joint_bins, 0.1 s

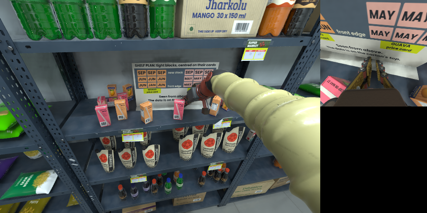R joints 13 -12 12 98 22 40 -31, 631 -64 42, 71 9 -70, 12 -99 -1, 14. Torso joints 33. Base. Head -10 32. Camera 63 175 396, 83 -15 -53, -17 -98 0

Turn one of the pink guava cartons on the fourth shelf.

128 128 128 128 128 128 128 27 128 128 128 128 128 128
